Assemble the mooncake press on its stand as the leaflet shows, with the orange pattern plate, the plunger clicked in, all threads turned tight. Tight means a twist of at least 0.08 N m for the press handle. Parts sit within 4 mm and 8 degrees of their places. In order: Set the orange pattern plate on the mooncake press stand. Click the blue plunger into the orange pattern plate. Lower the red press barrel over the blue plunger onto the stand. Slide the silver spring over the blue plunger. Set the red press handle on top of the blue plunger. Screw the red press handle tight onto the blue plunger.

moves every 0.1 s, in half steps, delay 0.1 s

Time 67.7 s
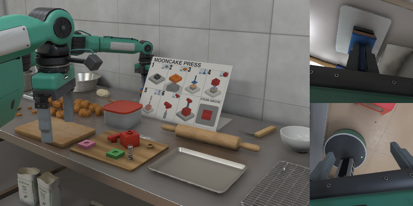C517 R448568427501600500485500401110e383529361 L490622712502600499584498446011e406556671

hold
hold
L498494496
L498494496
hold
L498496498
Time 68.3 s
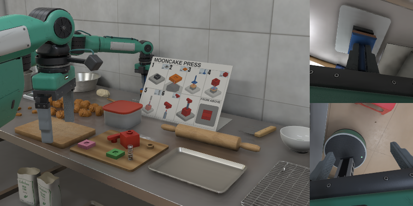C517 R448568427501600500485500401110e383529361 L490622712502600499584498446011e406556671

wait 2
L498502498
L498508498500500502500
L498510498502500504500
L498510498502502504520
hold
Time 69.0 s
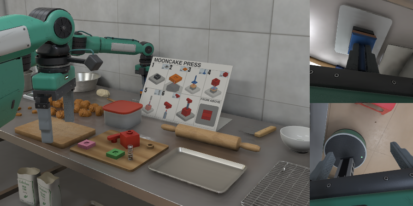C517 R448568427501600500485500401110e383529361 L491625712500600500584500445011e408556671

hold
hold
hold
hold
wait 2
L498478498
